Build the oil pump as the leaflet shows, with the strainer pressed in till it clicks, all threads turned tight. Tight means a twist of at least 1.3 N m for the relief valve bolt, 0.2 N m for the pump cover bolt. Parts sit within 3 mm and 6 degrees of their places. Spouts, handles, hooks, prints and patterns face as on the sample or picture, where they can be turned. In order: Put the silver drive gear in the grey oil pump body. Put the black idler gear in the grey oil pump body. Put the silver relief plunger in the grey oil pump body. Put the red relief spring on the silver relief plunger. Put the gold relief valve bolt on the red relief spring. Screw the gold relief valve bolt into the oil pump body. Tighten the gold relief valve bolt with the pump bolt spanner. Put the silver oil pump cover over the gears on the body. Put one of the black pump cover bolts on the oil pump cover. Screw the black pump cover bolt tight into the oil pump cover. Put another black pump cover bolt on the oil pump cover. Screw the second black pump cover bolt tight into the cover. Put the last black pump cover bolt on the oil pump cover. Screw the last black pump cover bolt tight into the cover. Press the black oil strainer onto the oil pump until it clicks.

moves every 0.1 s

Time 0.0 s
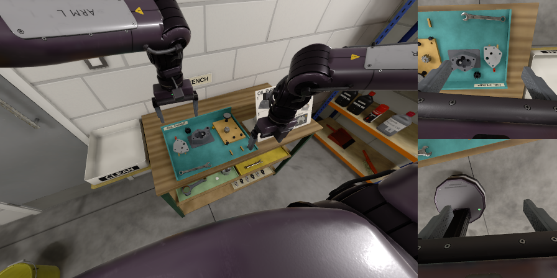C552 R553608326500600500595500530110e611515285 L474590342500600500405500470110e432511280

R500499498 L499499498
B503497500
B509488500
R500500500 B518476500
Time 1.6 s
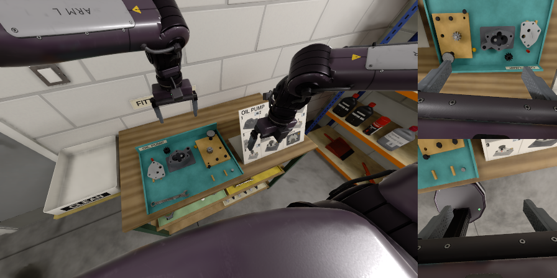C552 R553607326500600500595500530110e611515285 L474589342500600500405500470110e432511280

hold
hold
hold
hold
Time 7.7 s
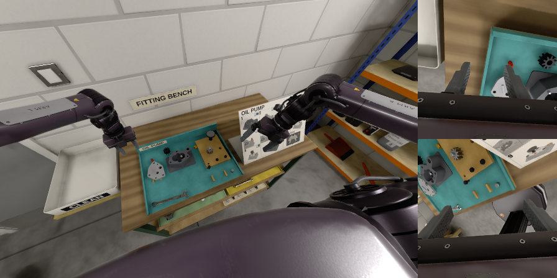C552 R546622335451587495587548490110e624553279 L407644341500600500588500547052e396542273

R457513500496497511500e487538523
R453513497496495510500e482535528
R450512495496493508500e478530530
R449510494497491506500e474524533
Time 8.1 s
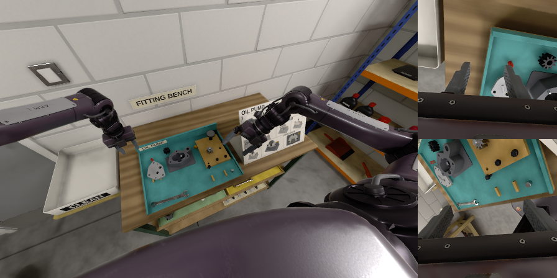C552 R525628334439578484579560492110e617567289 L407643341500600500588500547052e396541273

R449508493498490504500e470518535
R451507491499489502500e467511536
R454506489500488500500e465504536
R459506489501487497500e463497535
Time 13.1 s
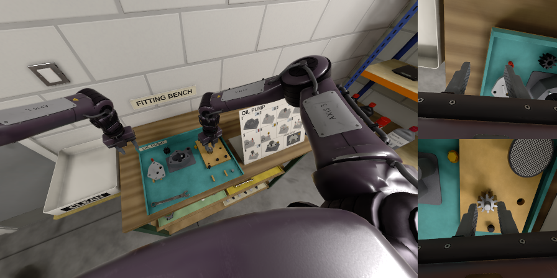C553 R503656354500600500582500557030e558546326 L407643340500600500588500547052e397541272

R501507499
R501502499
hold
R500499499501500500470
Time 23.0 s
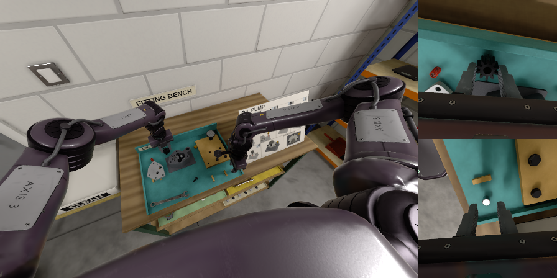C553 R531660327500600500477500597030e593551316 L442665355500600500588500547034e427560290

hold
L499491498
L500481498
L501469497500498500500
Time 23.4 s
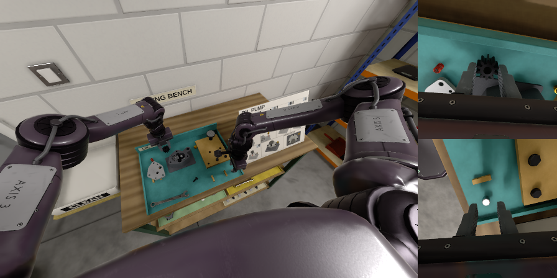C553 R531660327500600500477500597030e593551315 L442659355500600500588500548034e425557289

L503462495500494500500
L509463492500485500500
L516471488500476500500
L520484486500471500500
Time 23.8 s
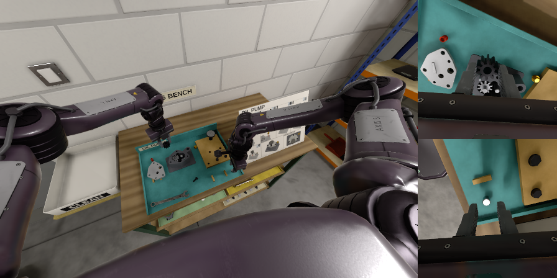C553 R531660327500600500477500597030e593551316 L446646353500600500575500566034e420549288

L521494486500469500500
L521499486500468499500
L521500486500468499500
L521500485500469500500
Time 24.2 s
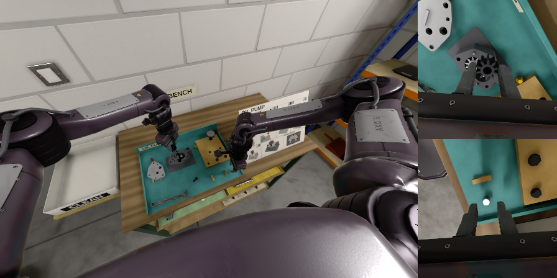C553 R531660327500600500477500597030e593551316 L457645346500600500530500595034e418552287

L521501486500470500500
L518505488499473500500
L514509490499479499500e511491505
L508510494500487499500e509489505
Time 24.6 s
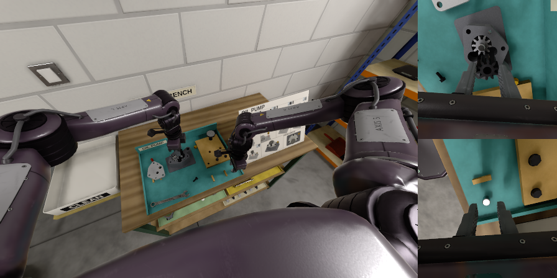C553 R531660327500600500477500597030e593551316 L464647342500600500496500600034e421553288

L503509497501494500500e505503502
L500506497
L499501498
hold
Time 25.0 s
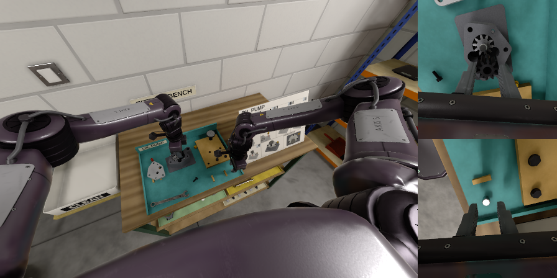C553 R531660327500600500477500597030e593551316 L465650342500600500491500600034e421554288

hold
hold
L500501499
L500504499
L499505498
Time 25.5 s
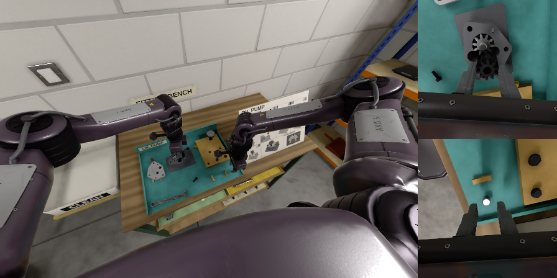C553 R531660327500600500477500597030e593551316 L465651342500600500491500600034e421554289

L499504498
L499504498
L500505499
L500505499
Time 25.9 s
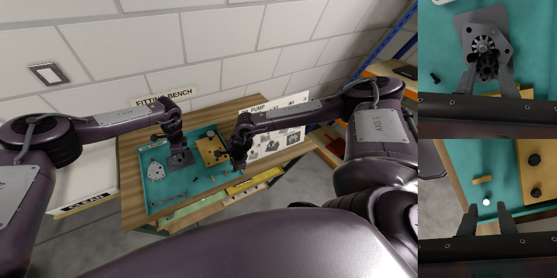C553 R531660327500600500477500597030e593551316 L465654342500600500491500600034e422556289

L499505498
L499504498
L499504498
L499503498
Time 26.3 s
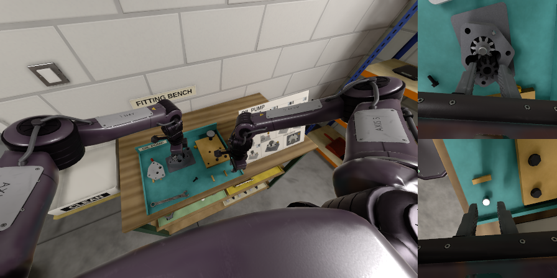C553 R531660327500600500477500597030e593551316 L465656342500600500491500600034e422557288

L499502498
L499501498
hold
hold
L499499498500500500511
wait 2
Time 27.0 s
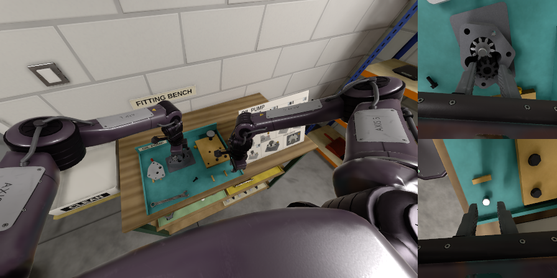C553 R531660327500600500477500597030e593551316 L465657342500600501491499600034e422558288

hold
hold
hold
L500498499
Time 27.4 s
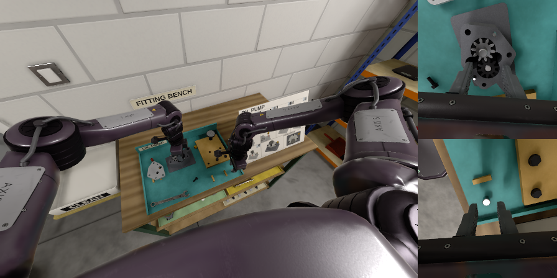C553 R531660327500600500477500597030e593551316 L465657342500600500491500600045e422558289

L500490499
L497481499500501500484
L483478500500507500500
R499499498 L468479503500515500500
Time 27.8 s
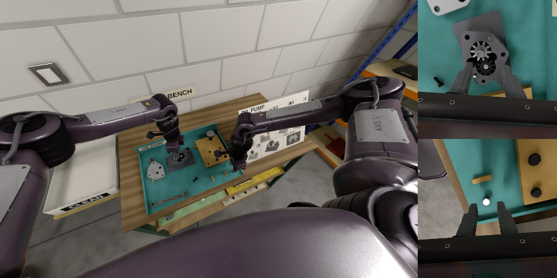C553 R531660327500600500477500597030e593551316 L460649342500600500499500600045e419554288

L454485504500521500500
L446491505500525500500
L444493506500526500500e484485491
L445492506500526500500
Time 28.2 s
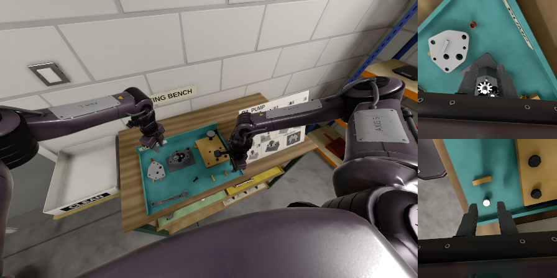C553 R531660327500600500477500597030e593551316 L437645345500600500536500593029e410546283

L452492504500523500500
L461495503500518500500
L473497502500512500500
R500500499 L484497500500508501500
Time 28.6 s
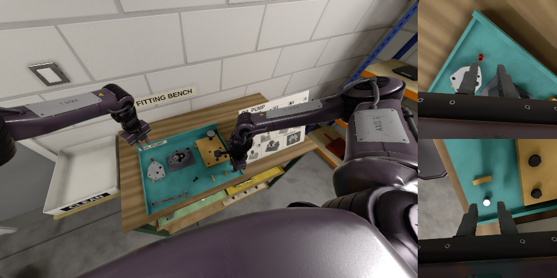C552 R531660327500600500477500597030e593551316 L423643347501600500557500582029e406543280

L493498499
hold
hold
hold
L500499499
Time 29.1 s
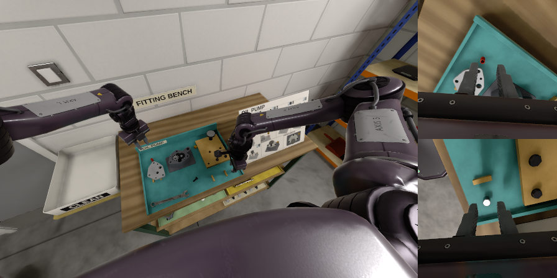C553 R531660327500600500477500597030e593551316 L421643347500600500559500580029e405543280

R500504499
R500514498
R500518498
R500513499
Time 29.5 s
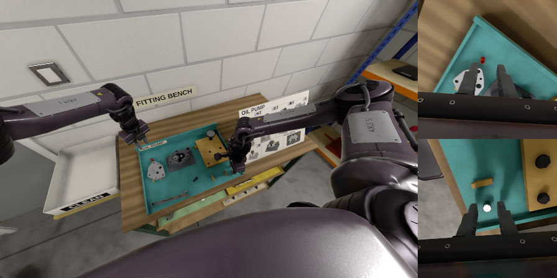C553 R531666327500600500477500597030e592554316 L421643347500600500559501581029e406543280

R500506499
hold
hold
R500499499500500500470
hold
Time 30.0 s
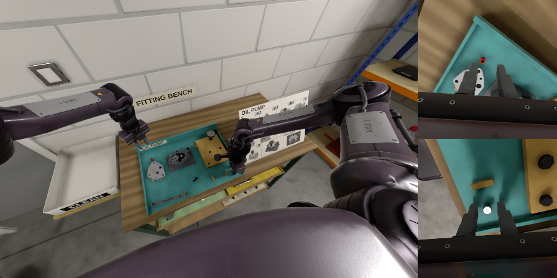C553 R531667327500600500477500597030e592555317 L421643347500600500559500581029e406543280

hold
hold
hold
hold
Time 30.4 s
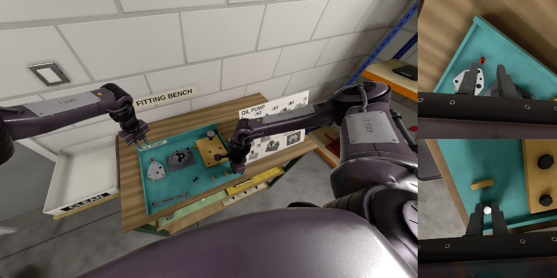C553 R531667327500600500477500597011e592555317 L421643347500600500559501581029e406543280

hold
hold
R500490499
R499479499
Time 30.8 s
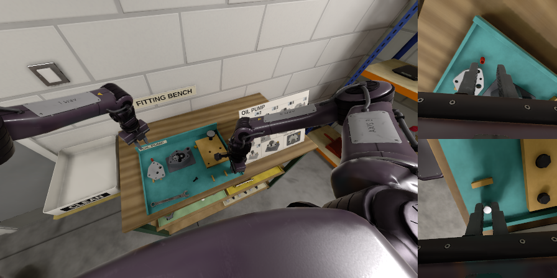C553 R532665327500600500477500597012e592554316 L421643347500600500559501581029e406543280

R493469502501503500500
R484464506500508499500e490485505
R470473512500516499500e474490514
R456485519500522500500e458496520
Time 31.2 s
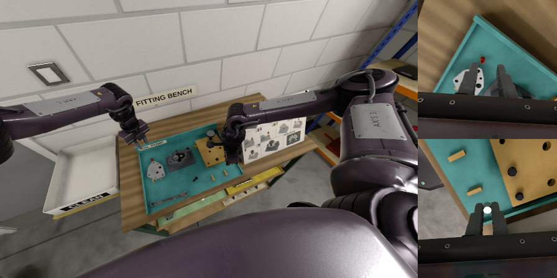C552 R524652330500600501490499599012e588548319 L420642347499600500559500581029e405542280

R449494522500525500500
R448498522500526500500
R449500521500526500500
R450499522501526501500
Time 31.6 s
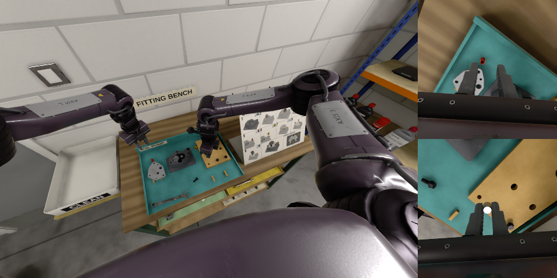C553 R499652341501600500534500594012e567552325 L421644347500600500559501581029e406543280

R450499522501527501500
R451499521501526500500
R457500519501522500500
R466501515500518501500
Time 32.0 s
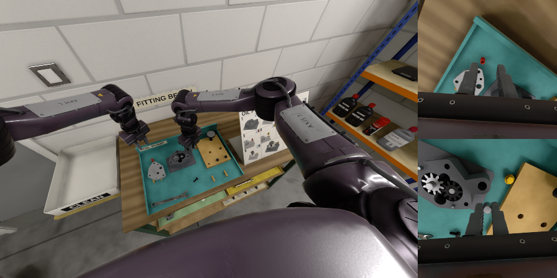C553 R480652349501600500563500578012e545557325 L421644347500600500559500581029e406543280

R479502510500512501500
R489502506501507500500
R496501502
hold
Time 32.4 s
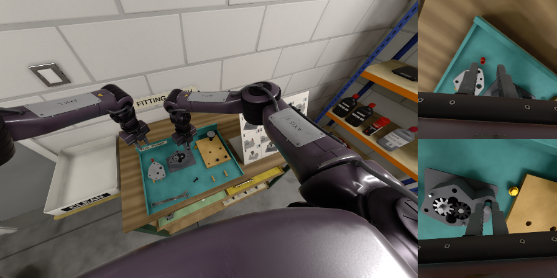C553 R473653353500600500573500569012e536559323 L421644347500600500559500581029e406543280

hold
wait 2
R502499499
R503499500
hold
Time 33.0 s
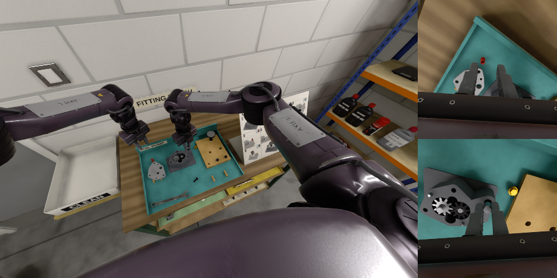C553 R473653353500600500572500569012e536559323 L421644347500600500559500581029e406543280

R502499499
hold
hold
R501500498
R502502498
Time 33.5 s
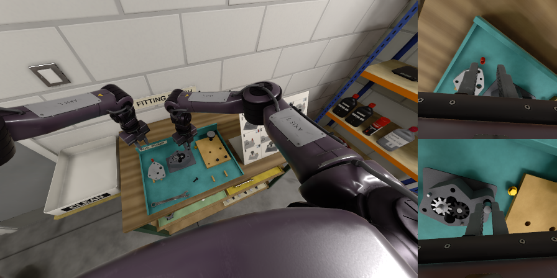C553 R473654353500600500572500569012e537559323 L421644347500600500559500581029e406543280

R502504498
R502504499
R501503499
R501503499
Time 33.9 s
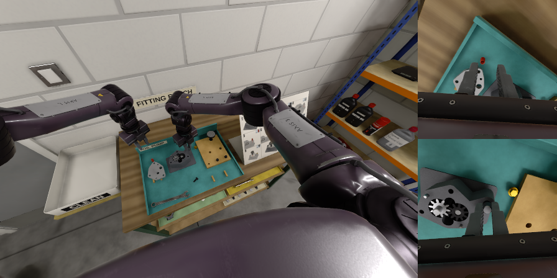C553 R474655353500600500572500569012e536560323 L421644347500600500559500581029e406543280

R501504499
R501504499
R501504499
R501502499
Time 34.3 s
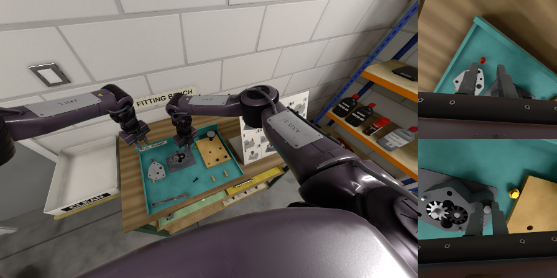C553 R474658353500600500572500569012e536561323 L421644347500600500559500581029e406543280

R502501498
hold
hold
R501499499500500500512
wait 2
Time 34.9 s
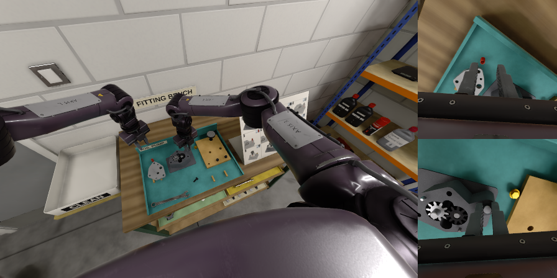C553 R474658353500600500572500569012e536561323 L421644347500600500559500581029e406543280

hold
hold
hold
L501500498
R502492499e498495501 L502505496
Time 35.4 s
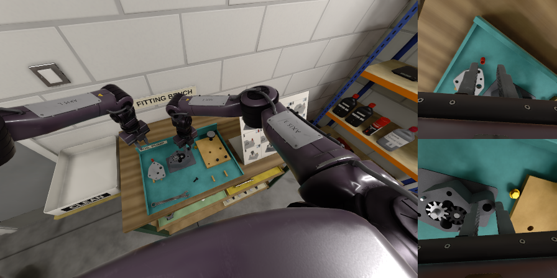C553 R474658353500600500572500569024e536561323 L421644347500600500559500581029e406543280

R503483498500499500506e501488502 L504511494
R510478494500493500500e513484503 L506518491
R520478490500485500500e520477506 L507524489
R531486485499477500500e530478506 L507526488
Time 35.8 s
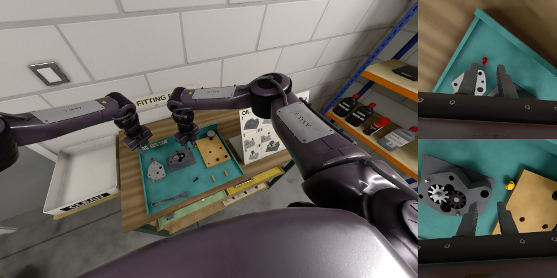C553 R478649351500600501564499577030e542553325 L423651344500600500559501581029e405547279

R537492482499471500500e536483504 L507522490
R540495480500469500500e537487501 L505516493
R540495481500469500500e538488499 L503509495
R539496481500469500500e535488496 L502504497
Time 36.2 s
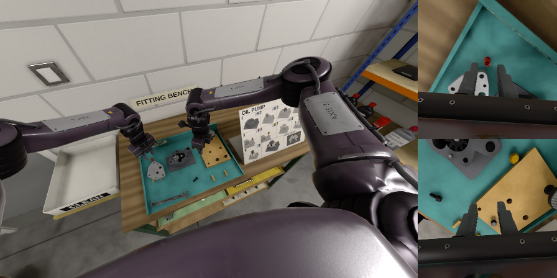C553 R493646344500600501528499596030e560545326 L425658341500600500559501581029e405550279

R539495480500469500500e536491494 L501501498
R539495480499469499500e535496493
R538495481499470499500e534494491
R534496483500473500500e528495490
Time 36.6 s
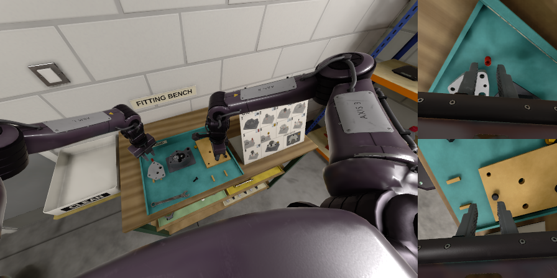C553 R512645335500600500475500597030e577542322 L425660341500600500559500581029e404551280

R527496486500478500500e525494490
R519497490500484500500
R511499493500490499500
R505499497
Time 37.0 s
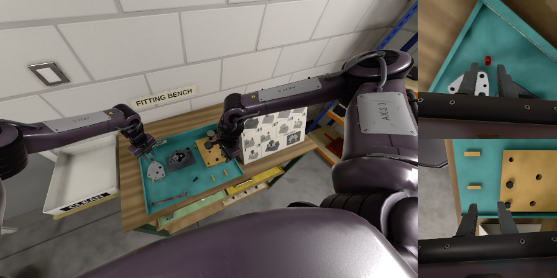C552 R521643331500600500451500587030e585539319 L425659341500600500559501581029e404551280

R502499498500499500500
R500499499
hold
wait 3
R499500499
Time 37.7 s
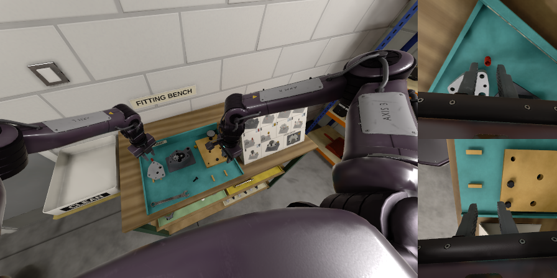C553 R521643331500600500450500587030e586539318 L425659341500600500559500581029e404551280

hold
R499499498
hold
R500499499
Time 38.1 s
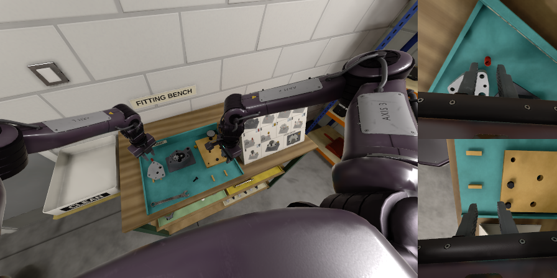C553 R521643330500600500450500587030e586539319 L425659341500600500559500581029e404551280

L500504499
L500513499501500499500
L500518499
L499514499500500500500
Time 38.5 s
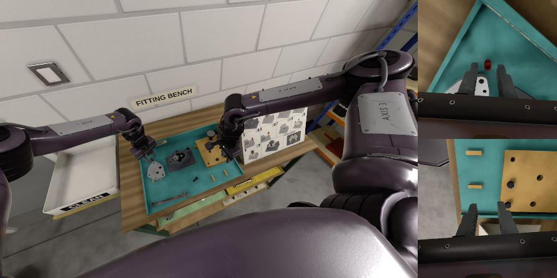C553 R521643331500600500450500587030e586539319 L425663341500600500559500581029e405554280

L500507499
hold
hold
L500499498500500500480
hold
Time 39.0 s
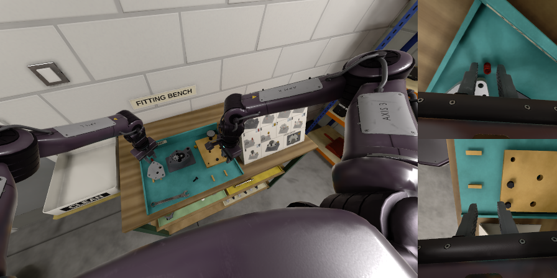C553 R521643331500600500450500587030e586539319 L425666341500600500559500580029e406555280

hold
hold
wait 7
L500500499
hold
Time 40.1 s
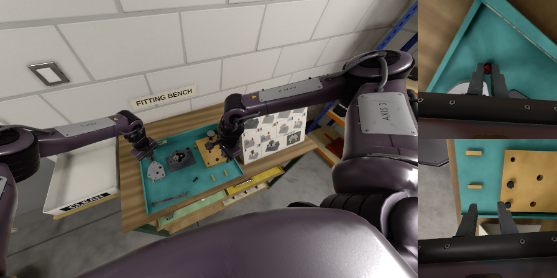C552 R521643331500600500450500587030e586539319 L425666341500600500559500580011e406555280

hold
L500490499
L501479499
L506468500501497500500
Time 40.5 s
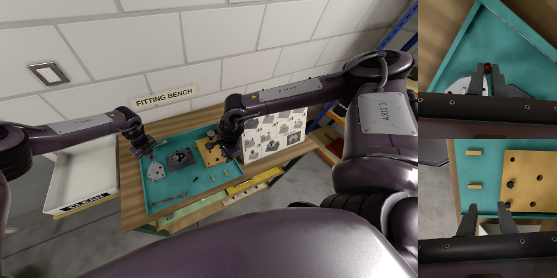C553 R521643330500600500450500587030e586539318 L425660341500600500559500581011e405553280

L514462501500491500500
L529468506500481500500e513489508
L545479510500473500500e527498516
L553490511499468500500
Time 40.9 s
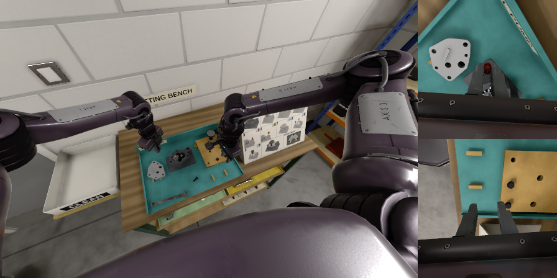C552 R521643331500600500450499587030e586540319 L441648345500600501530499595011e409548282

L555497512499466500500
L554501511500466500500
L553500511500467500500e545511515
Re498501501 L545502508500471500500e545506512
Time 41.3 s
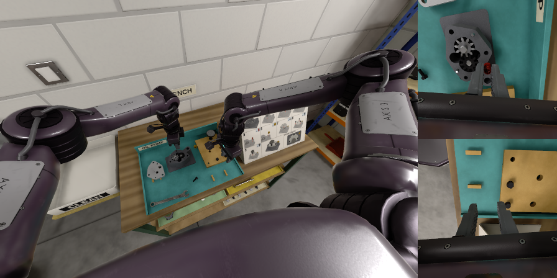C553 R521642330500600500450500587030e586538318 L464647351500600500479500598011e426551290

L536503507501477500500
L522506504501485499500
L510509501500493499500
L503504500500497500500
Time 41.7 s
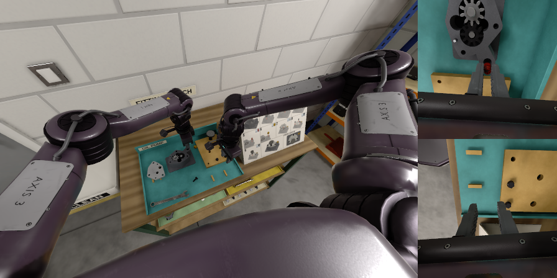C553 R521643330500600500450500587030e585539319 L473651353500600500461500592011e437557292

hold
hold
hold
hold
hold
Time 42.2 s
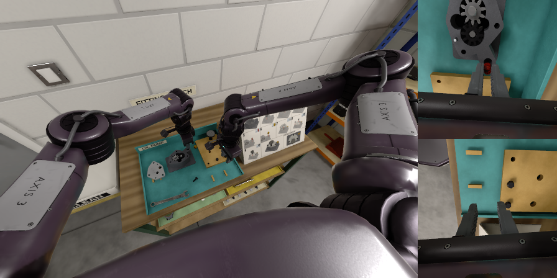C553 R521643330500600500450500587030e585539319 L473652353500600500460500592011e438557292

L498499498
hold
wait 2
L499500498
L499503498
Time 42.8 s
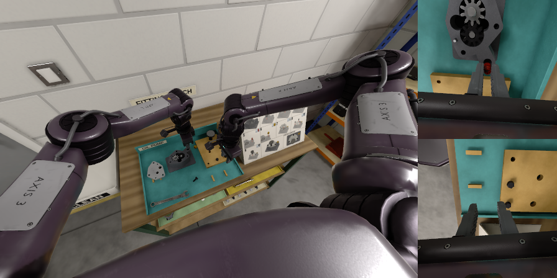C553 R521643330500600500450500587030e585539319 L473652353500600500460500592011e438557292

L499504498
L499504498
L499504498
L499504498
